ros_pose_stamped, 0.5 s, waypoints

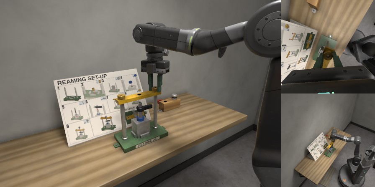R 335 389 221, 0 0 -100, -29 -96 0, 30. Base. Camera -289 275 435, 90 26 -35, 26 -96 -4
pose: {position: {x: 0.3347, y: 0.3891, z: 0.2210}, orientation: {x: -0.989, y: 0.146, z: 0.000, w: 0.001}}
gripper: {position: 0.0298}
base: {forward: 0.0000, left: 0.0000, turn_left: 0.000}

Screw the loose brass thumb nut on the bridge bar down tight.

pose: {position: {x: 0.3359, y: 0.3870, z: 0.2175}, orientation: {x: -0.789, y: 0.615, z: 0.000, w: 0.000}}
gripper: {position: 0.0003}
base: {forward: 0.0002, left: -0.0001, turn_left: -0.001}
